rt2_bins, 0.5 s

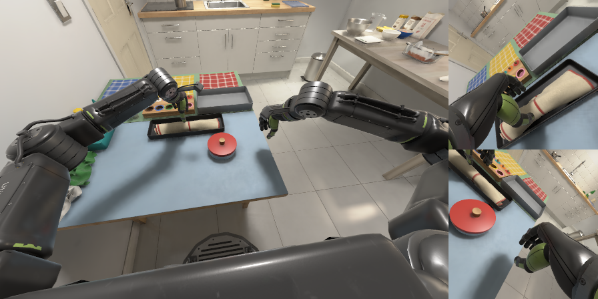R 462 -221 118, -1 0 -100, 99 16 -1, 28, tips 15 25 125, 21 69 125, 4 69 125, -13 68 122, -27 71 109. L 636 86 93, -1 0 -100, -100 6 1, 54, tips 15 -12 124, 21 -81 125, 4 -82 126, -12 -82 122, -27 -84 109. Base. Camera 97 -12 516, 60 -8 -79, -14 -99 0

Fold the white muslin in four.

0 128 128 128 128 128 128 180 128 128 128 128 128 128 128 128 128 128 128 128 128 128 128 128 128 130 128 128 128 112 128 128 128 128 128 128 128 128 128 128 128 128 128 128 128 128 128 128
